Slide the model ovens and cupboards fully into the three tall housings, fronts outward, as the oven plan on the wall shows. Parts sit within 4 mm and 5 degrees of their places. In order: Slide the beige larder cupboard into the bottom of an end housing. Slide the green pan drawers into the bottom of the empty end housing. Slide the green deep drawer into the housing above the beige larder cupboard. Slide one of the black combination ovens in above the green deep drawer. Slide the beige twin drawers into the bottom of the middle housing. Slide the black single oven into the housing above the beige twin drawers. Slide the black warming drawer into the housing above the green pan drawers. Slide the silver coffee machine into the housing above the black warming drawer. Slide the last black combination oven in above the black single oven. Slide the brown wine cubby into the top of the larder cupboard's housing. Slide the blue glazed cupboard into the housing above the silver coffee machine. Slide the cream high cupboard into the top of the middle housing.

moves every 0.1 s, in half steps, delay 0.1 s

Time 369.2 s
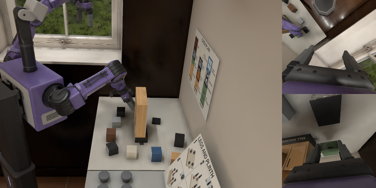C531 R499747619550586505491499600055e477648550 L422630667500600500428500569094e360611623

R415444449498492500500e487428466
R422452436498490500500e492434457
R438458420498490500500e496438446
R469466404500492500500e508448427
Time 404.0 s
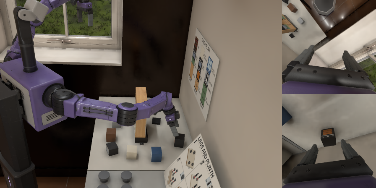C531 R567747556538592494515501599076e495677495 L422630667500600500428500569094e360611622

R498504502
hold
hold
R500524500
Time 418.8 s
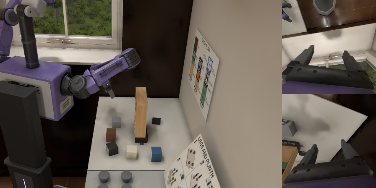C531 R464738637534592519450500587076e495644575 L362630686500600500404500529094e327611618

hold
hold
hold
hold
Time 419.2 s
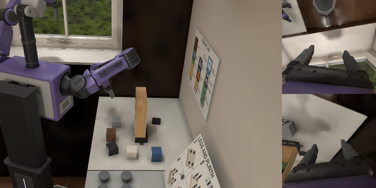C531 R464738637534592519450500587076e495644575 L361630686500600500404500529094e327611618

R533496494499502504500
R567490487498506509500
R601486483497512517500e554538398
R616486480496518523500e550550391
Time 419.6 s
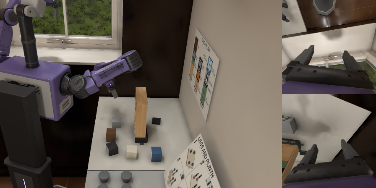C531 R473736636530594517453499588076e500647565 L361630686500600500404500529094e327611618

R624488480493522528500e541558396
R622492478494522530500
R618496477492522532500
R617500473492524532500
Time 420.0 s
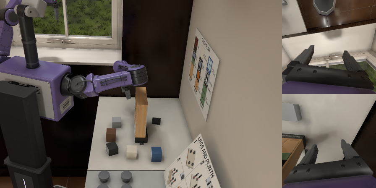C531 R496735632513599511466494594076e506657547 L362630686500600500404500529094e327611618

R616508467492526532500
R617514463492526532500
R614524458492526534500
R609530454492526534500
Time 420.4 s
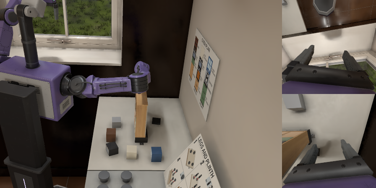C531 R517737625493600505483494598076e507662542 L361630686500600500404500529094e327611618

R602540450492526534500
R595548445492526534500e502516530
R587560443492524534500
R578566442494524532500
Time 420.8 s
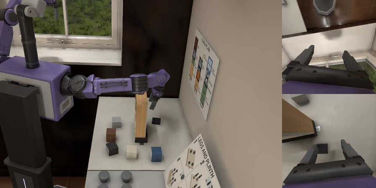C531 R535746615471596503500497600076e508665547 L361630686500600500404500529094e327611618

R564566451496520523500
R546560463497514515500
R524538479
hold
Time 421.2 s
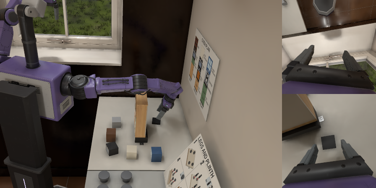C531 R544757607459591504510500600076e507672557 L362630686500600500404500529094e327611618

hold
hold
hold
R494520499
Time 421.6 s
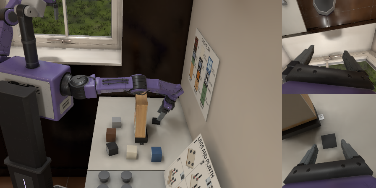C531 R544757607460592504510500600076e507672557 L361630686500600500404500529094e327611618

R486540501500502502500
R478552502
R480544502
R486528501
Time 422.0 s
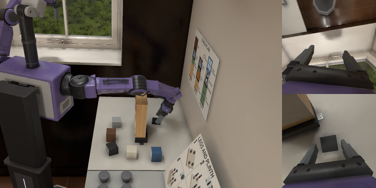C531 R541765608459591504511500599076e506674559 L361630686500600500404500529094e327611618

hold
R498502500
R500500500500500500460
R500500500500500500460
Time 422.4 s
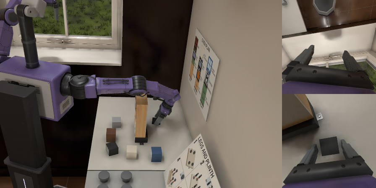C531 R541766608459591504511500599069e506675559 L361630686500600500404500529094e327611618

R500500500500500500460
R500500500500500500490
R500500500500500500490
R500500500500500500490
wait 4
R488470512500498500500
R474442525500494500500
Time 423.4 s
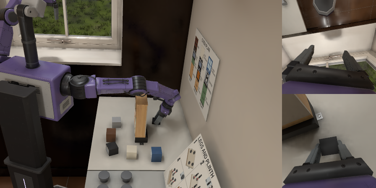C531 R540765608459591504510500599055e507674558 L361630686500600500404500529094e327611618

R455418543500490500500e503456471
R440414550500488500500
R425416557500484500500
R417424557500482500500
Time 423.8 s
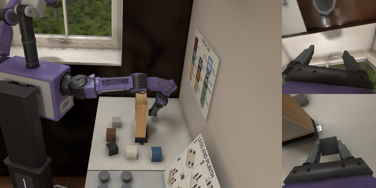C531 R531750617460591502503500600055e507666554 L361630686500600500404500529094e327611618

R406438551498482500500
R397450544498482502500
R386466534500480502500e498482498
R381480525500478502500e498488500
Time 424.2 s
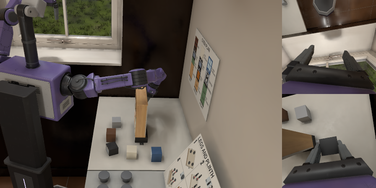C531 R512740625460591496491500600055e506660554 L361630686500600500404500529094e327611618

R377498516500478502500
R376508512500478502500
R375520508500478502500
R377528505500478500500e494494530
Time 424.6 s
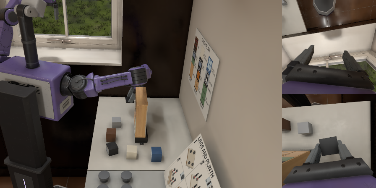C531 R490741628461591491477500597055e506658556 L361630686500600500404500529094e327611618

R379534507500478500500
R380536511500480502500
R381538519500480502500
R383536527500480502500e471500581
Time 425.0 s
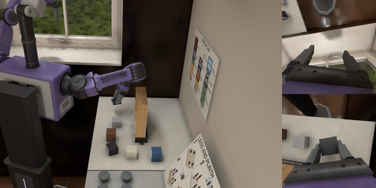C531 R468748630462591485464501593055e503657566 L361630686500600500404500529094e327611618

R384532535500482500500e464502586
R383526539502486502500e458506588
R382518541502490502500e451502585
R384510541502492502500e448504579
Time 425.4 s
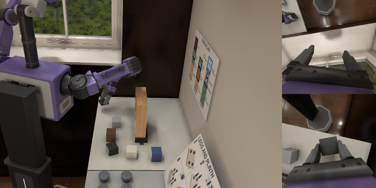C531 R446753636464591481455500589055e495657582 L361630686500600500404500529094e327611618

R397504536e452504566
R418502530e459502551
R451502520e475502529
hold
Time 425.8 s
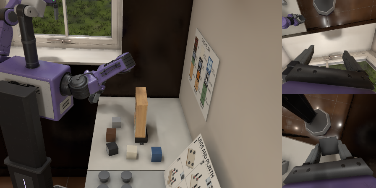C531 R430753642464591481453500588055e487657593 L361630686500600500404500529094e327611618

hold
hold
hold
B500500499
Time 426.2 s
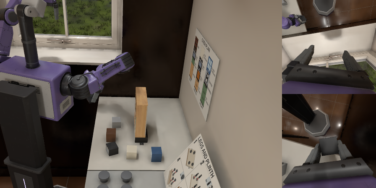C531 R430753642464591481453500588055e487657593 L361630686500600500404500529094e327611618

B500500489
B500500472
R502500498 L504500499 B500500457
R506500497 B500500455
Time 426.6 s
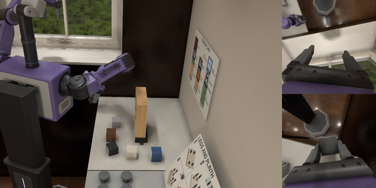C531 R436753638463591483459500591055e490657585 L370630687500600500406500535094e332611621

B500500466
B498500484
L490500502 B491500491
R490498502 B478500484
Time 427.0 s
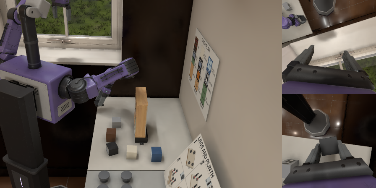C531 R443754632461591486466500594055e492657575 L381630685499600500409500542094e337611622

R493496497 B463501470
L501492484 B451502458
R505494485 L508490476 B443503450
B438503447
